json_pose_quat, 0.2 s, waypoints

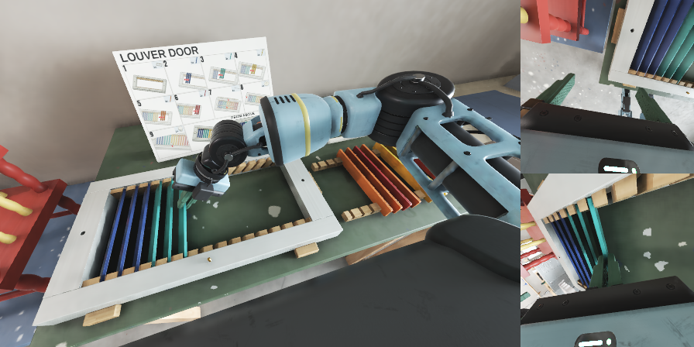R 463 100 880, -1 64 -77, 0 -77 -64, 5. L 341 351 1029, 0 0 -100, 0 -100 0, 110. Base. Camera 203 -21 1260, 61 -18 -77, -28 -96 0
{"right": {"position": [0.463, 0.100, 0.880], "rotation": [0.342, -0.940, -0.001, 0.003], "gripper": 0.005}, "left": {"position": [0.341, 0.351, 1.029], "rotation": [0.000, 1.000, 0.001, 0.000], "gripper": 0.110}, "base": [0.000, 0.000, 0.000]}

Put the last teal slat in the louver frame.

{"right": {"position": [0.463, 0.103, 0.876], "gripper": 0.000}}
